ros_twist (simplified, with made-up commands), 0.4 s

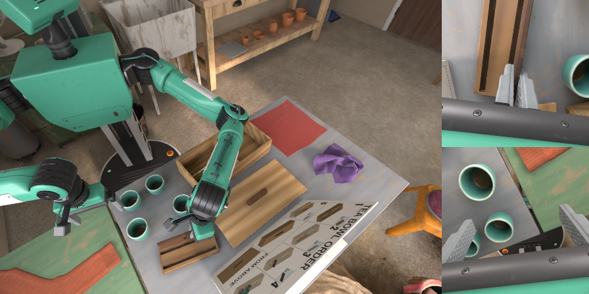R 569 4 172, 0 0 -100, 0 -100 0, 110. L 688 245 92, 0 -31 -95, -100 -1 0, 5. Base. Camera 918 275 800, -58 18 -80, 33 94 -3

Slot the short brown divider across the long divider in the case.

right_twist: {linear: {x: -0.001, y: 0.000, z: 0.000}, angular: {x: 0.00, y: 0.00, z: 0.00}}
right_gripper: {position: 0.110}
left_twist: {linear: {x: -0.146, y: 0.093, z: 0.079}, angular: {x: -0.01, y: 0.00, z: -0.79}}
left_gripper: {position: 0.000}
cmd_vel: {linear: {x: 0.000, y: 0.000}, angular: {z: 0.000}}
